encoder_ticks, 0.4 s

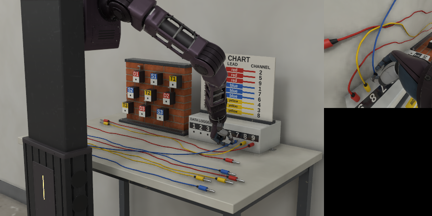R joints 41 48 -89 77 35 -20 -58, 490 -261 39, 69 -36 -63, -8 83 -56, 8, tips 12 24 104, 13 54 105, 6 36 61, -8 34 52, -18 33 48. Torso joints 873. Base. Camera -913 -1335 561, 68 70 -22, 72 -70 0
2520,2591,1037,2919,2449,1818,1387,8,12,24,104,13,54,105,6,36,61,-8,34,52,-18,33,48,873,0,0,2048

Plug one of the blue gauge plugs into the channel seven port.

2518,2592,1038,2920,2447,1818,1388,3,13,28,104,13,50,105,6,36,62,-8,34,56,-17,32,50,873,0,0,2048
